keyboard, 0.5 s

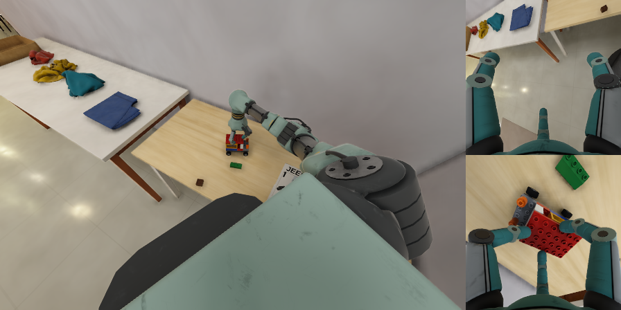R 25 650 573, 0 100 0, -100 0 3, 56, tips 0 -30 137, 35 16 141, -35 17 143. L -564 262 -73, -9 66 74, 99 12 1, 142, tips 0 82 147, 71 -41 147, -71 -41 147. Base. Head -35 55. Camera 757, 0 82 58, 100 0 0

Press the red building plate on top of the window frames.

R> f8 s1 x15 index -1 0 1
